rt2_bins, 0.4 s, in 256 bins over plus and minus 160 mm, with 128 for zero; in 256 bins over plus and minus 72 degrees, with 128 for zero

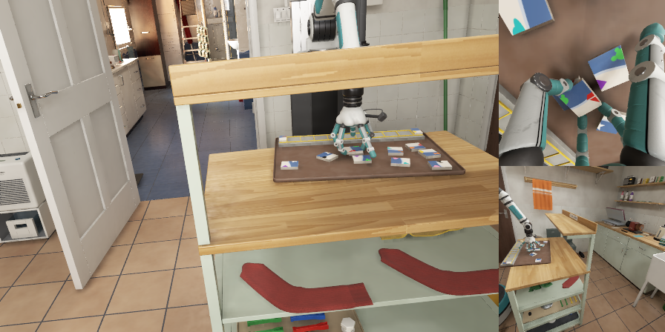R 600 29 29, 0 0 -100, 9 -100 0, 57, tips 0 -36 146, 111 -36 131, 21 30 146, -21 30 146, -110 -36 130. Base. Camera 1837 -216 496, -92 -8 -38, -5 99 -9

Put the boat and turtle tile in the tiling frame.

0 128 128 130 128 128 128 186 128 128 128 128 128 128 128 128 128 128 128 128 128 128 128 128 128 128
